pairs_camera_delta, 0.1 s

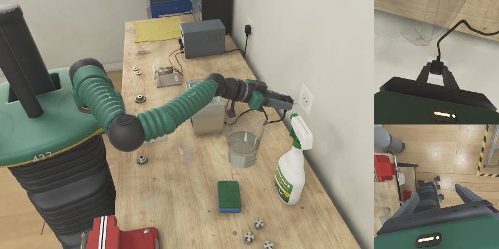R -548 159 542, 6 75 66, -91 31 -26, 110. L 326 -75 936, 93 17 33, -14 -65 75, 35. Base. Camera 753, -6 -75 -66

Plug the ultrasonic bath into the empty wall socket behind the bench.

R: position x=-1 y=+0 z=+0 rotation rx=+0.0 ry=+0.1 rz=-0.1 | L: position x=+0 y=-1 z=+2 rotation rx=+0.2 ry=+0.0 rz=-0.1 grip=-35 | base forward=+0 left=+0 turn_left=+0.0
